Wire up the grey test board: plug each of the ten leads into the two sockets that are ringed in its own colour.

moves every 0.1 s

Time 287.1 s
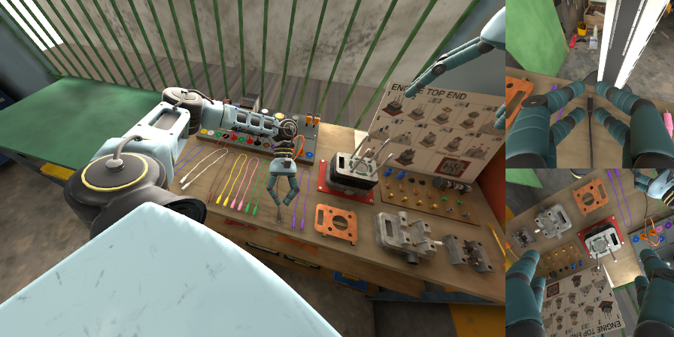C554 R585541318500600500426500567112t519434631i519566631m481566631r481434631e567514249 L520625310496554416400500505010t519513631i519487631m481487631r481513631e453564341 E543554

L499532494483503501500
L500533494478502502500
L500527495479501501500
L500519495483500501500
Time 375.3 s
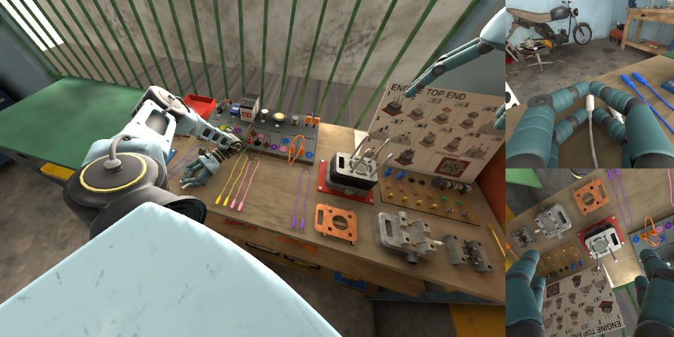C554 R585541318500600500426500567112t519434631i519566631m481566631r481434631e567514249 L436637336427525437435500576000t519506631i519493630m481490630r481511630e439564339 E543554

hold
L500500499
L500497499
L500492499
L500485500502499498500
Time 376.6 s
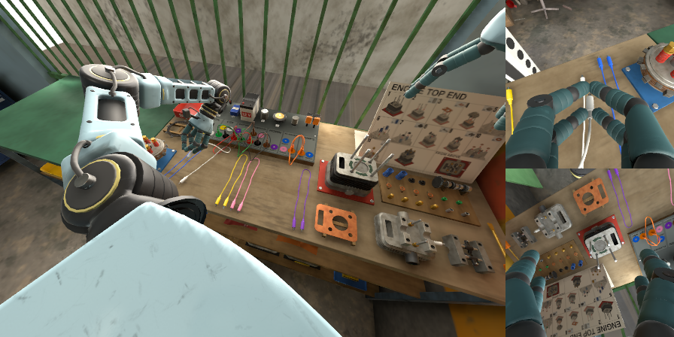C554 R585542318500600500426500567112t519434631i519566631m481566631r481434631e567514248 L439615360452568444425501566000t519506631i519493630m481491630r481510630e423549334 E543554

L506478552526487481500
L505484546529487479500
L505490541531487479500
L506494537532487480500
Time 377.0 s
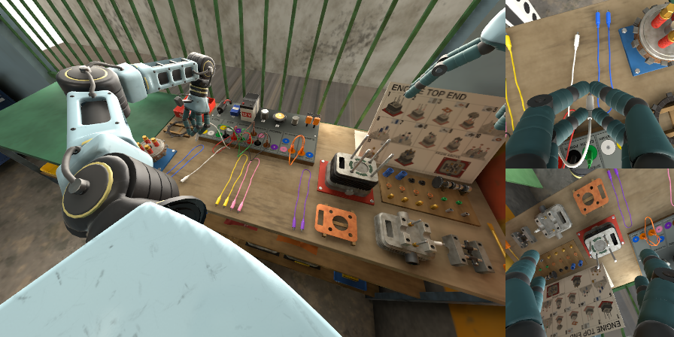C554 R585541318500600500426500567112t519434631i519566631m481566631r481434631e568513248 L442610377478591465416501554000t519506631i519493630m481491630r481510630e418547331 E543554

L506497535533486481500
L506499533534486482500
L506501531535486484500
L507502529535487485500e474518471
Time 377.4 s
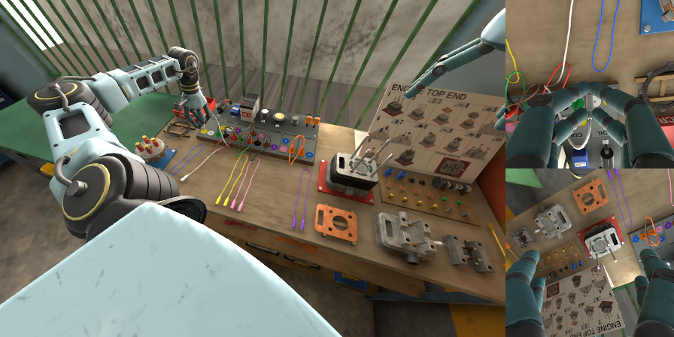C554 R586542318500600500426500567112t519434631i519566631m481566631r481434631e568514248 L445611389500600501408500540000t519506631i519493630m481491630r481510630e408551322 E543554

L506503525532488488500e479520474
L506502520527490490500e484516479
L504501513517494493500
Lm500501500r500499500
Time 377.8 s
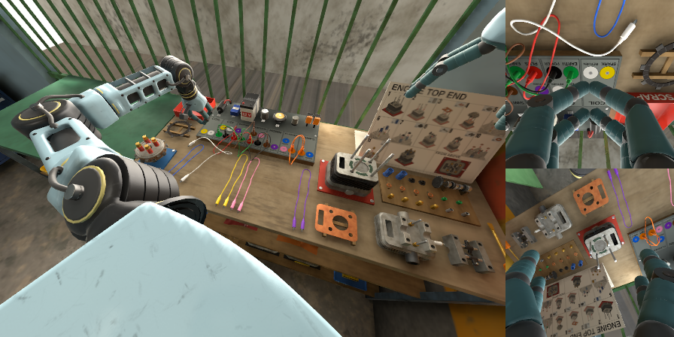C554 R586541318500600500426500567112t519434631i519566631m481566631r481434631e568514249 L446611396509596528405500530000t519506631i519493630m481493629r481508629e402556315 E543554

hold
L500500499501500500500
hold
hold
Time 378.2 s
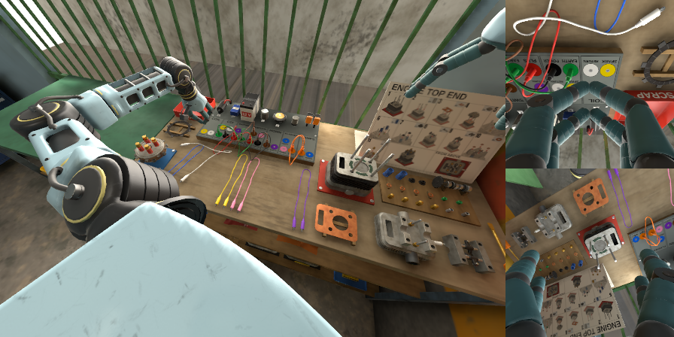C554 R586541318500600500426500567112t519434631i519566631m481566631r481434631e568514248 L447611397510595530404500530000t519506631i519493630m481493629r481508630e402557314 E543554

L487502494497511501500t500499499i500503499
L474506491494523503500t500503500i500498500m500497501r500503501
L464509488492532504500t500507500i500494500m500494501r500506501
L461511488492535505500t500508501i500493501m500493502r500507502
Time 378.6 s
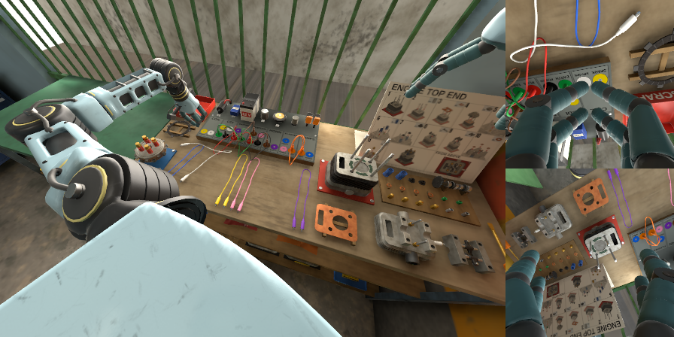C554 R586541318500600500426500567112t519434631i519566631m481566631r481434631e568514248 L438614394513597521415500552005t519511631i519490630m481489630r481511630e401557312 E543554

L461513488492535506500i500494501m500495501r500505501e500503499
L463514488492536508500
L464516489493536509500
L464517489494536509500m500499500
